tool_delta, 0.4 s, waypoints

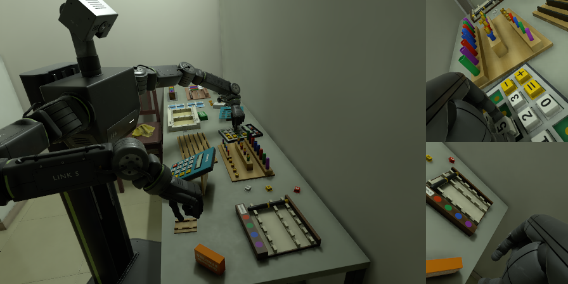R -83 428 479, 0 100 0, 98 0 18, 14, tips 13 21 105, 13 58 106, 6 36 62, -8 33 55, -18 33 50. L 80 600 1342, -10 99 -7, -32 4 95, 8, tips 13 -24 105, 13 -51 106, 5 -37 56, -9 -35 50, -18 -34 45. Base. Camera 640, -3 45 89, 100 7 0

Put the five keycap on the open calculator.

R500500500500500501501t500500500i500500500m500500500r500500499l500500500 L497499513501500501501t500501500i500499500m500500501r500500500l500500500 B500500500
